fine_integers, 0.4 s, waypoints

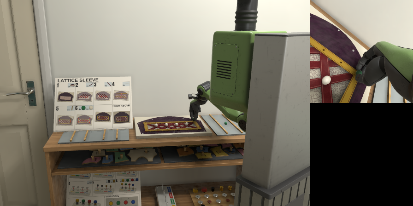R 555 -294 47, 3 -2 -100, 91 -41 4, 9, tips 15 35 124, 24 59 125, 6 58 126, -10 41 61. Base. Camera -500 738 548, 78 -56 -27, -58 -81 0
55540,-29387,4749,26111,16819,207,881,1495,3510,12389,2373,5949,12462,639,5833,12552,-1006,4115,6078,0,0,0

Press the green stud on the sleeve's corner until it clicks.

55586,-29328,5260,26108,16839,229,1048,1491,3375,12388,2371,6088,12459,639,5981,12556,-1005,4118,6129,-1,0,0
